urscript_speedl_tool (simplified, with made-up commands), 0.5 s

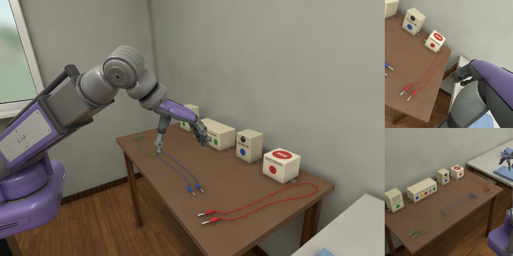R -40 224 495, 0 100 0, 91 0 41, 93, tips 15 -10 122, 21 103 119, 4 105 123, -13 105 119, -28 101 98. Base. Camera 549, -2 34 94, 100 5 0

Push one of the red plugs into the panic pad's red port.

speedl(in_tool([0.000, 0.001, 0.001, 0.00, 0.00, 0.00]), a=5)
rq_move(59)
set_thumb([0.000, 0.000, 0.000])
set_index([-0.011, 0.000, 0.000])
set_middle([0.002, -0.122, -0.045])
set_ring([0.002, -0.119, -0.029])
set_little([0.008, -0.087, 0.007])
set_base([0.000, 0.000, 0.000])
